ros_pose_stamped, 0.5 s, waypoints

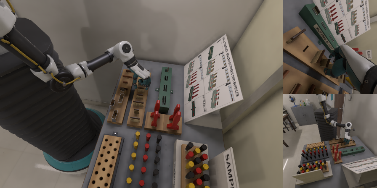R 398 -354 42, -31 -22 -93, 58 -82 0, 27, tips 15 18 124, 15 76 126, 6 44 74, -10 40 66, -22 39 60. Base. Camera 14 -706 704, 43 39 -81, 70 -71 3
pose: {position: {x: 0.3981, y: -0.3537, z: 0.0417}, orientation: {x: 0.935, y: 0.298, z: -0.184, w: 0.057}}
gripper: {position: 0.0267}
thumb: {thumb_x: 0.0148, thumb_y: 0.0180, thumb_z: 0.1245}
index: {index_x: 0.0153, index_y: 0.0758, index_z: 0.1255}
middle: {middle_x: 0.0065, middle_y: 0.0436, middle_z: 0.0741}
ring: {ring_x: -0.0099, ring_y: 0.0405, ring_z: 0.0658}
little: {little_x: -0.0216, little_y: 0.0389, little_z: 0.0598}
base: {forward: 0.0000, left: 0.0000, turn_left: 0.000}

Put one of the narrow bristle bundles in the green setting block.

pose: {position: {x: 0.3979, y: -0.3542, z: 0.0403}, orientation: {x: 0.935, y: 0.298, z: -0.183, w: 0.057}}
gripper: {position: 0.0175}
thumb: {thumb_x: 0.0148, thumb_y: 0.0236, thumb_z: 0.1240}
index: {index_x: 0.0153, index_y: 0.0696, index_z: 0.1251}
middle: {middle_x: 0.0057, middle_y: 0.0438, middle_z: 0.0734}
ring: {ring_x: -0.0099, ring_y: 0.0405, ring_z: 0.0655}
little: {little_x: -0.0206, little_y: 0.0389, little_z: 0.0591}
base: {forward: 0.0000, left: 0.0001, turn_left: 0.000}
